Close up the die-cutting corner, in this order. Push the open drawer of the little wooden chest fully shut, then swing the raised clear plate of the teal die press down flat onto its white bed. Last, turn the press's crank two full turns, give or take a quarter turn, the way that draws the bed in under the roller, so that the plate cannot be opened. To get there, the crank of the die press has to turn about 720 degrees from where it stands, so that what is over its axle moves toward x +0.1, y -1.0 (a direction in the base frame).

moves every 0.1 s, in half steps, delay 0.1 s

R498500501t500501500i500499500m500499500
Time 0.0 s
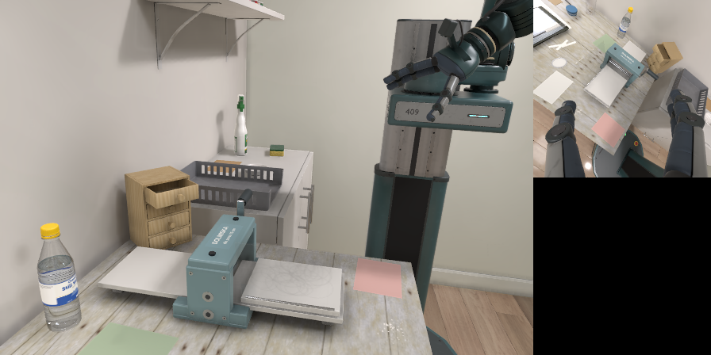C518 R566517435425566495463464585106t500437622i510562623m490562623e628455485

R483508507504496499500t500509500i500491500m500491500
R460518518509488496500t500512500i500488500m500488500e481490495
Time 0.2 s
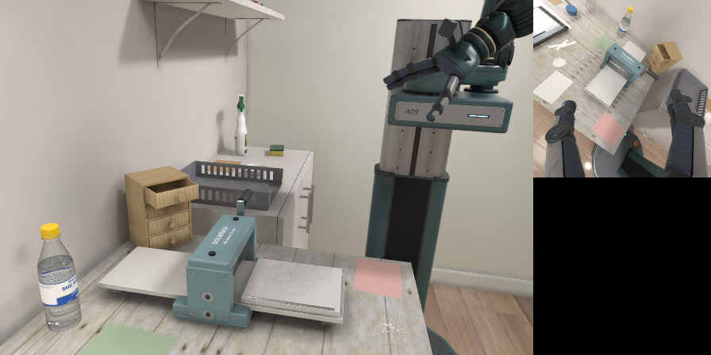C518 R565518435425566495462463585106t500439623i510560624m490560624e627455485

R434530528517482493500t500511500i500489500m500489500e467488491
R414540533522478491500t500509499i500490499m500490499e453498490
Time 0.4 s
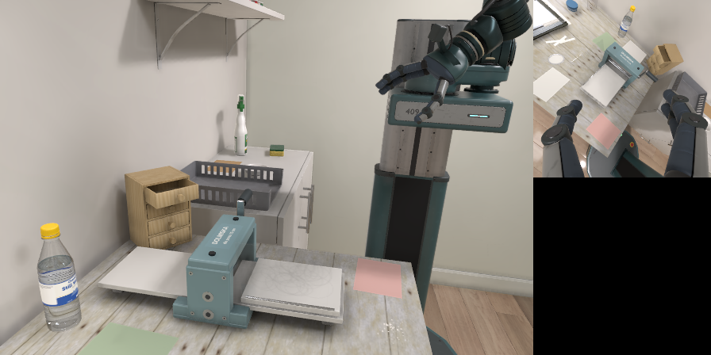C518 R561520437426567495458460581092t500446623i510553624m490553624e626454485

R405546537524474491500t500507499i500490499m500490499e445506491
R404548539525472492500t500506500i500489500m500489500
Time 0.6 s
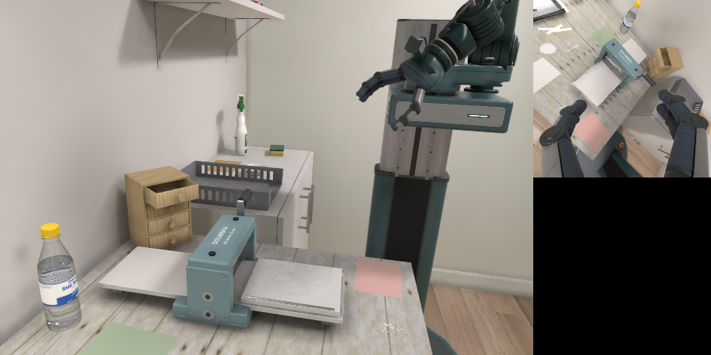C518 R549526441430571494447454571079t500452622i510546623m490546623e617454483

R406546541525472492500t500506500i500490500m500490500
R406544541524474491500t500507500i500495500m500495500
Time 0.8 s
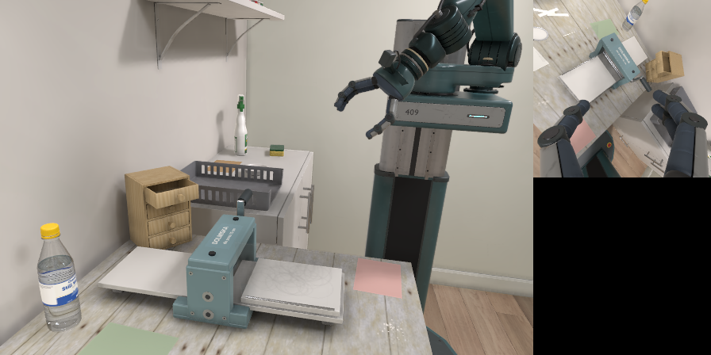C518 R539531446432573494439449561070t500455622i510540623m490540623e610456482

R406546539524474491500t500507500i500496500m500496500
R405546537525472492500t500498500i500499500m500499500
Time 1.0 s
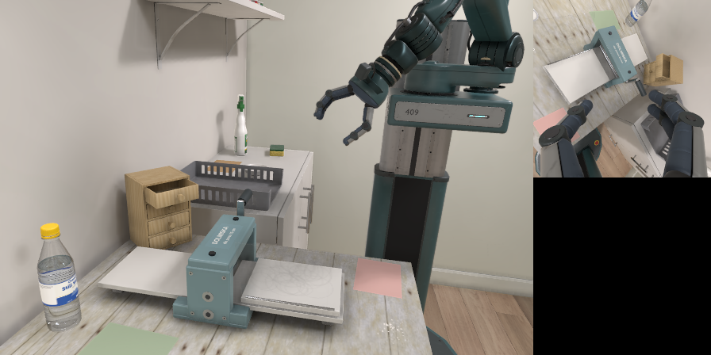C518 R529536450436576495432446550064t500459622i510537623m490537623e602458479

R406546539525472492500t500506500i500490499m500490499
R404546541524472491500t500501500i500499500m500499500
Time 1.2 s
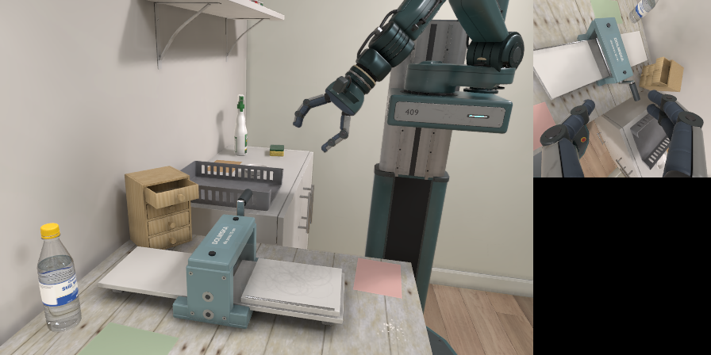C518 R522540452438578495427444540063t500459622i510537623m490537623e598459478

R404546541524472491500t500504500
R404546541525472492500t500502500
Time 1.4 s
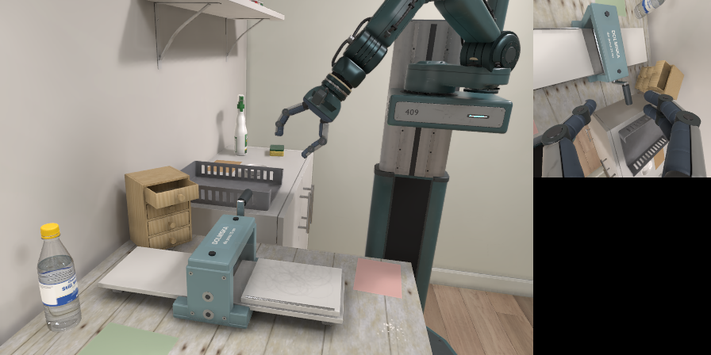C518 R512545456441581496422444528057t500462622i510533623m490533623e587461476

R404544541523474493500
R405544543523474493500
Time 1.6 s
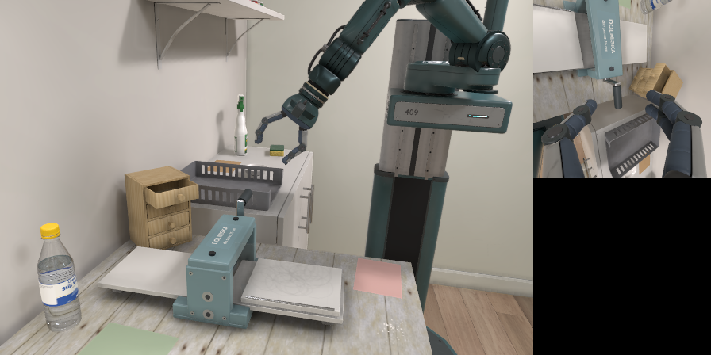C518 R502550460444583498418444514058t500463622i510535623m490535623e576463475

R403546544525474492500
R404546541524472491500
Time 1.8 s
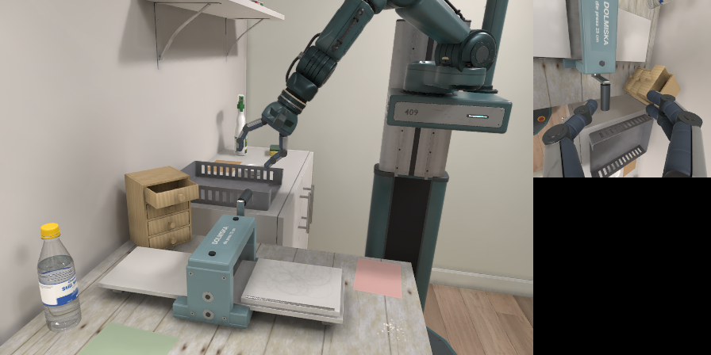C518 R489557465447585501415447498058t500463622i510535623m490535623e558467475

R409548542524472491500
R415552540523474493500
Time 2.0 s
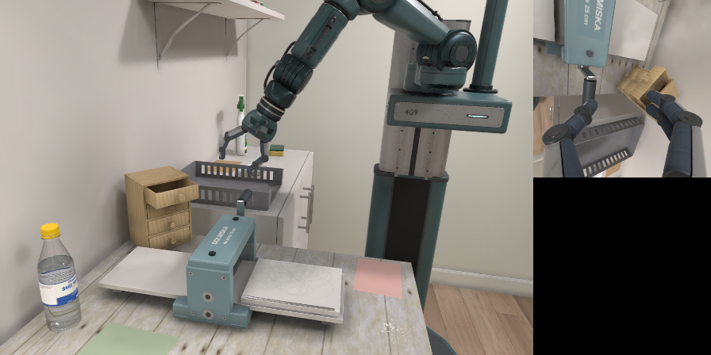C518 R482560468449586503414450488058t500463622i510535623m490535623e552468476

R430562536523474493500
R445572530525472492500
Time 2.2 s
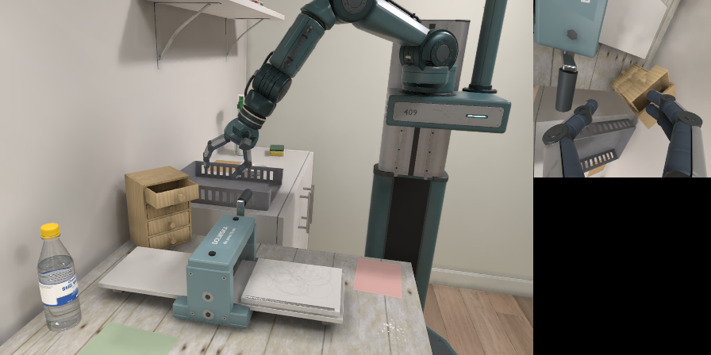C518 R471569473452588507415456472058t500463622i510535623m490535623e536476480

R462570523521476494500
R479558517516482496500
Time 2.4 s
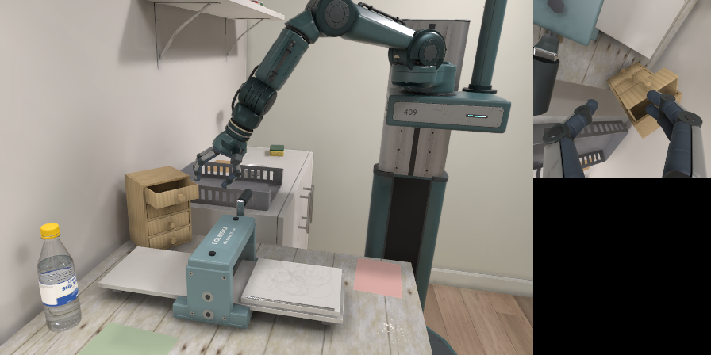C518 R467577476454588510417461460058t500463622i510535623m490535623e530484481

R493536509510488498500
R500514504
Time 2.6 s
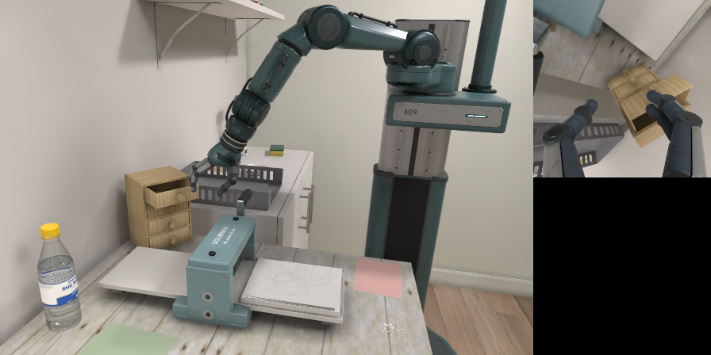C518 R465581477454588512418464455058t500463622i510535623m490535623e529488481

R503500501500500500500
R503498501
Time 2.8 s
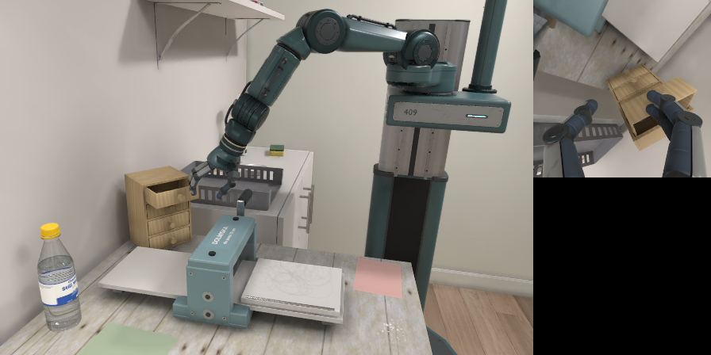C518 R465582477454588512419464454058t500463622i510535623m490535623e528488481

hold
hold
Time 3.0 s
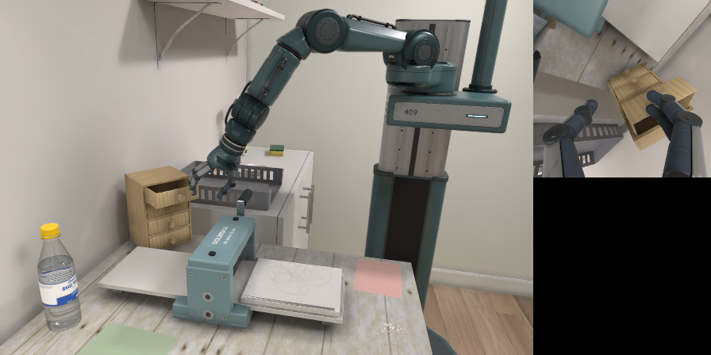C518 R465582477455588512418464455058t500463622i510535623m490535623e528489481

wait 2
R503496503
hold
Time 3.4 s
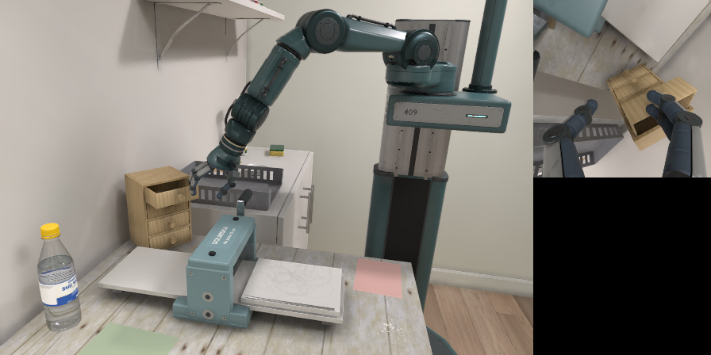C518 R465582477455588512418464455058t500463622i510535623m490535623e528488481

hold
R503500501
R500514506
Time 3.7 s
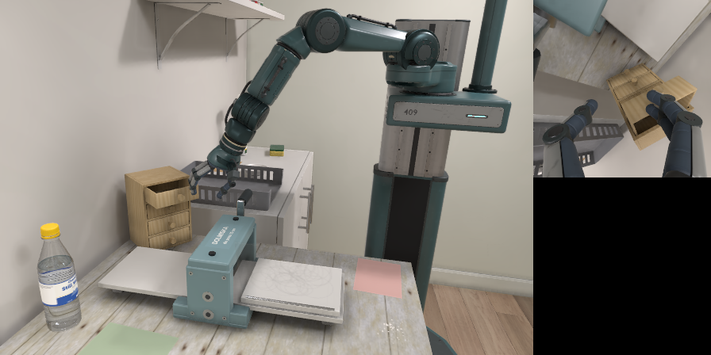C518 R465582477455588512418464455058t500463622i510535623m490535623e528488481

R499528513
R491530521
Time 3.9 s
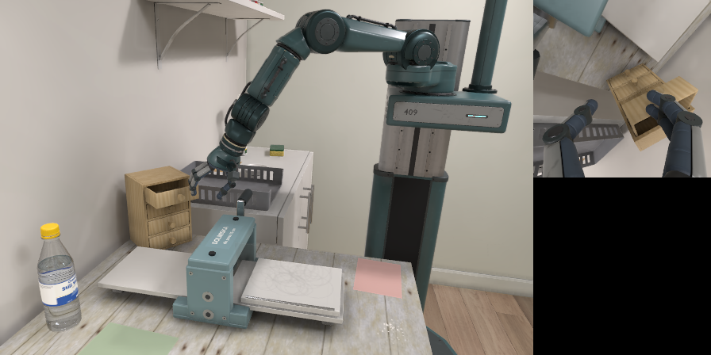C518 R465583477455588512418464455058t500463622i510535623m490535623e528489482

R486522525
R481510529
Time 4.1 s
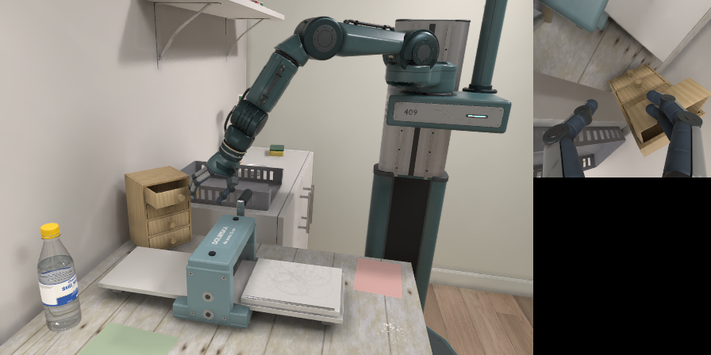C518 R464586479455588512418464455058t500463622i510535623m490535623e527493483

R477502530
R476498531
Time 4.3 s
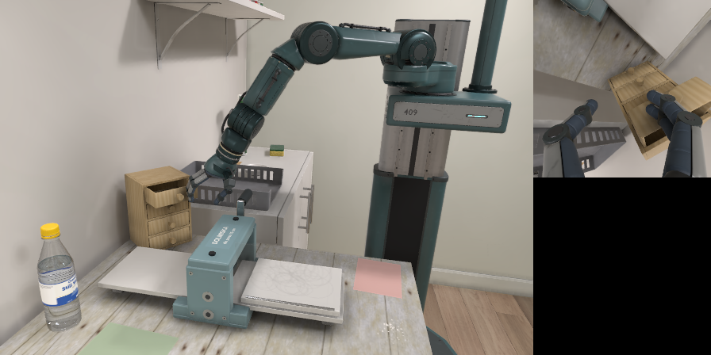C518 R462588483455588512418464455058t500463622i510535623m490535623e524495486

R477498530
R479498528
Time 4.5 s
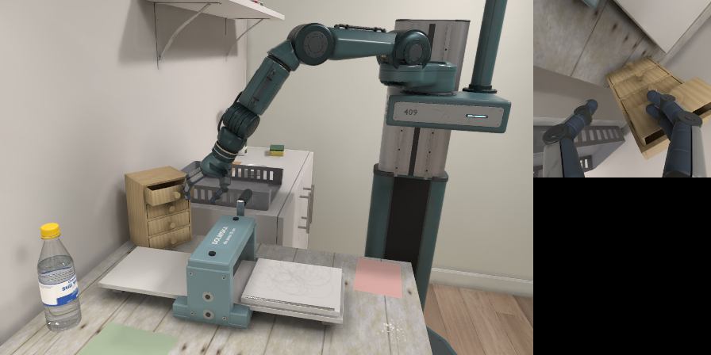C518 R459588486455588512418464455058t500463622i510535623m490535623e522496489

R482498524
R486498520
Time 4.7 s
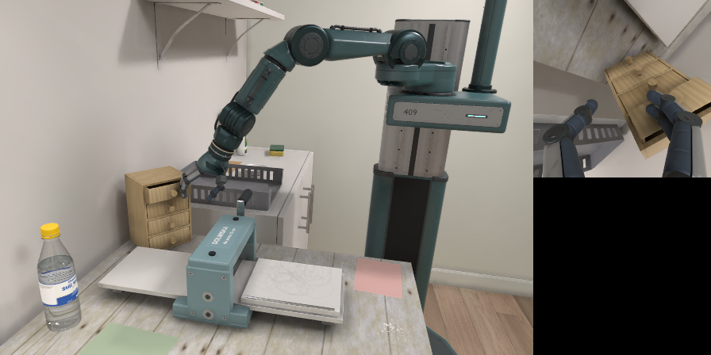C518 R456588489455588512418464455058t500463622i510535623m490535623e521496492

R491498514
R497498508
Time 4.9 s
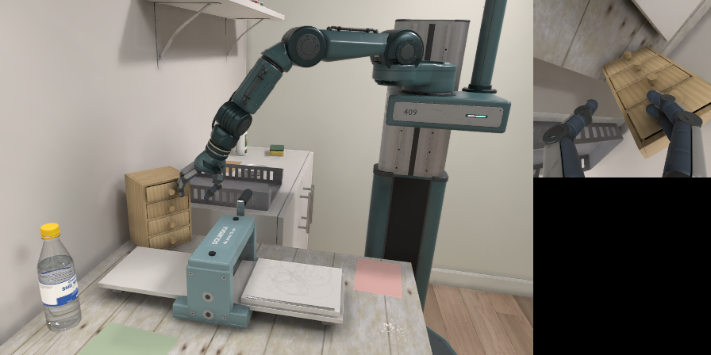C518 R455588491455588512418464455058t500463622i510535623m490535623e520497493

hold
hold
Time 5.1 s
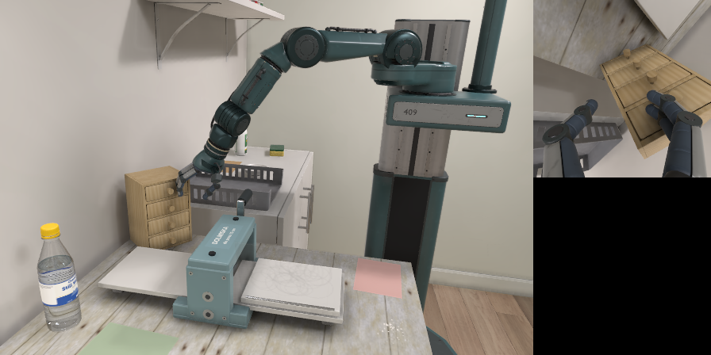C518 R454588491455588511419464454057t500463622i510535623m490535623e520497493

R518484486
R535466467498498501500
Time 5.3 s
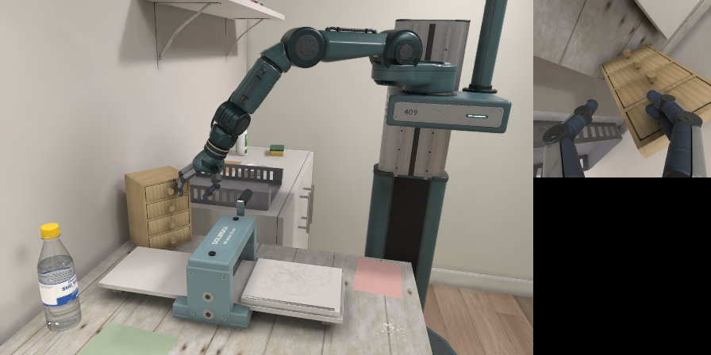C518 R455588491455588512418464455058t500463622i510535623m490535623e521495492

R547442450497494499500
R553428443495492498500
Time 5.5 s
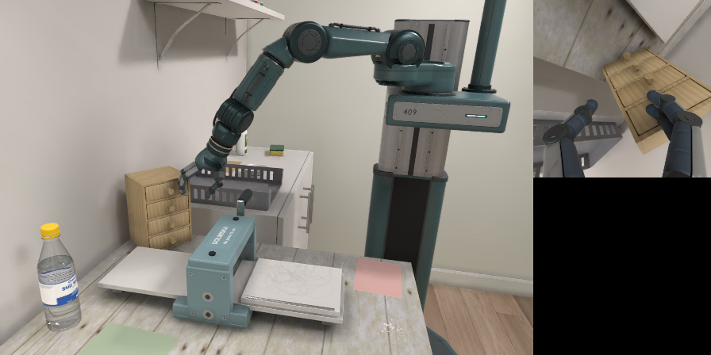C518 R458584486454588510419463454058t500463622i510535623m490535623e524489488

R559432436494490496500
R564446428494488496500
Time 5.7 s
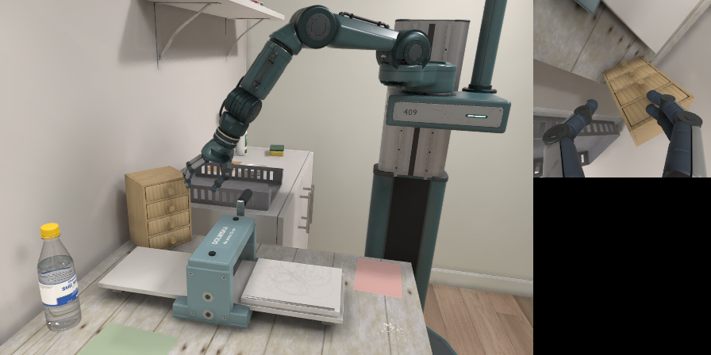C518 R463578481455589508420463452058t500463622i510535623m490535623e526484487

R568464420494488496500
R570478415494490496500
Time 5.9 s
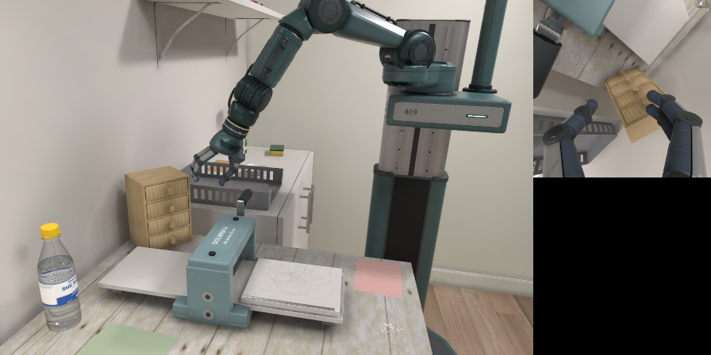C518 R469572474456589504422463450058t500463622i510535623m490535623e530477483

R571490412494490496500
R570496415494490496500
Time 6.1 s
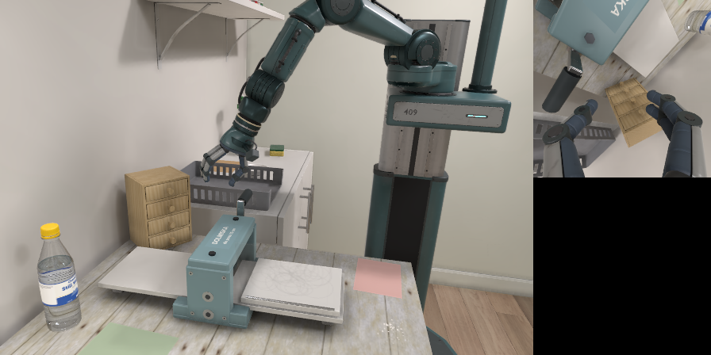C518 R478569462457590499424463447058t500463622i510535623m490535623e538473475

R570498415494490496500
R570498415495490498500
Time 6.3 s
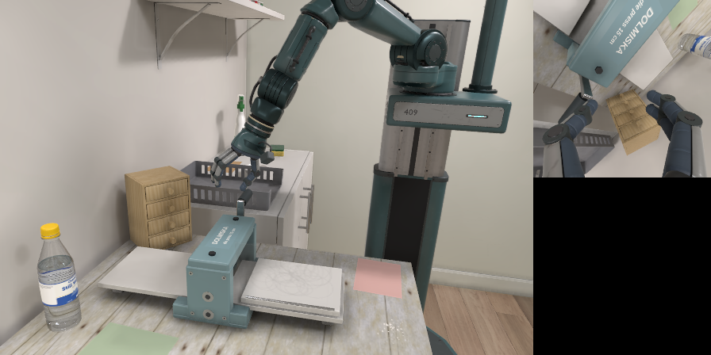C518 R485569452458591496425463445058t500463622i510535623m490535623e542472469

R569498413495490498500
R569496413492490497500e537492456
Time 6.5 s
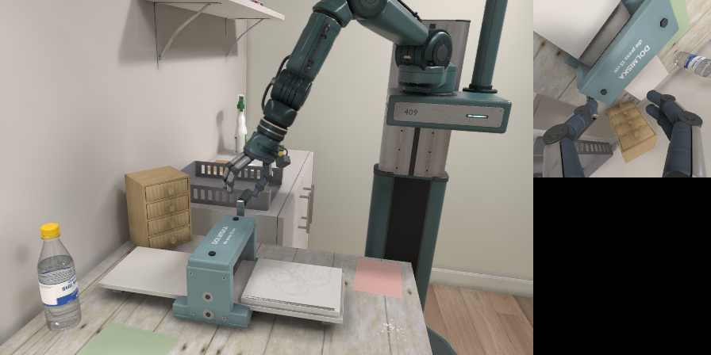C518 R491569445459591494426463443058t500463622i510535623m490535623e545472467

R569496413492488497500e535494457
R568498416494488496500e539500457
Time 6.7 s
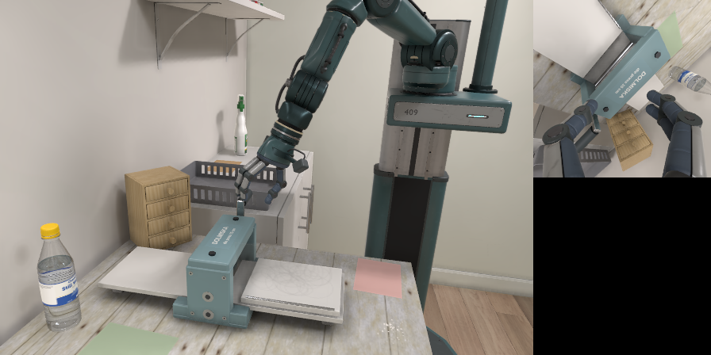C518 R500568433461591489429462441058t500463622i510535623m490535623e551470460

R569500413494490496500e539504457
R569498413495490498500
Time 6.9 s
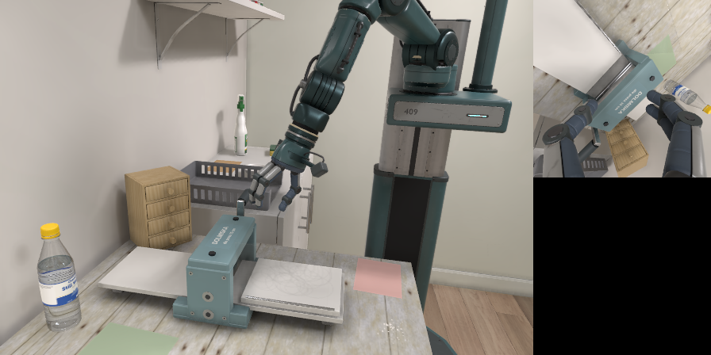C518 R507568424462592486431462439058t500463622i510535623m490535623e556471455

R569500413495490498500
R570502415492490497500
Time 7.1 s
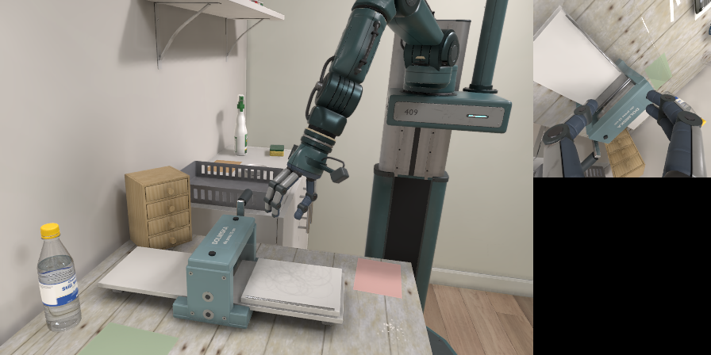C518 R513568417463592483432462437058t500463622i510535623m490535623e558471453

R567508425492490497500
R562514433495490498500
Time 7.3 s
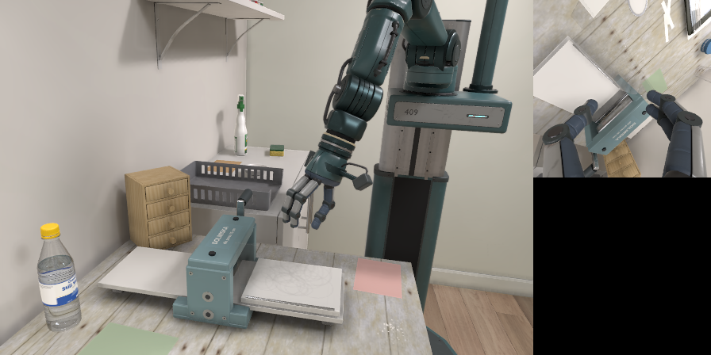C518 R522569405466592479434461436058t500463622i510535623m490535623e565473446

R551518448495492498500
R539516463497494497500
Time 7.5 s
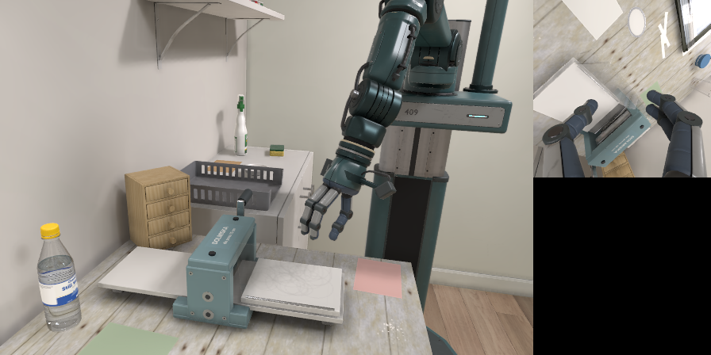C518 R529571398467591477436460434058t500463622i510535623m490535623e568476443

R521510483
hold
